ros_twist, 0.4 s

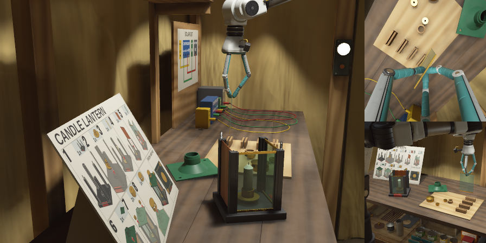R 621 -396 203, 3 -1 -100, 100 9 3, 0, tips 0 -7 198, 3 4 199, -5 4 198. Camera 513 933 402, 21 -95 -22, -98 -21 0

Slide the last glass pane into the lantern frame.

twist: {linear: {x: -0.025, y: 0.162, z: 0.053}, angular: {x: -0.01, y: 0.02, z: 0.68}}
gripper: {position: 0.027}
thumb: {thumb_x: 0.000, thumb_y: 0.000, thumb_z: 0.000}
index: {index_x: 0.000, index_y: 0.000, index_z: 0.000}
middle: {middle_x: 0.000, middle_y: 0.000, middle_z: 0.000}
